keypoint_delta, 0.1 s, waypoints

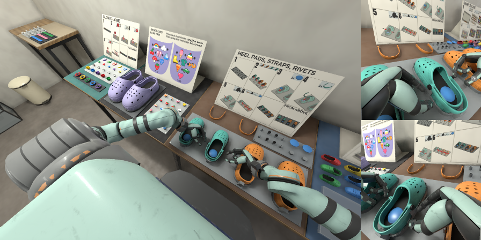R 182 553 174, -78 60 17, 41 29 86, 11, tips 13 22 104, 13 56 105, 5 37 62. L 78 551 246, 43 59 -69, -68 -30 -68, 11, tips 12 -22 104, 13 -56 105, 5 -37 62. Base. Camera 595, -4 83 56, 100 4 0

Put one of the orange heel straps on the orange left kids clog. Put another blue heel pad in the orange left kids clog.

R506469498494497484509507514t500488500i500512500m501499498 L496471504487496488512507513t501514500i499485500m500500499 B500500500
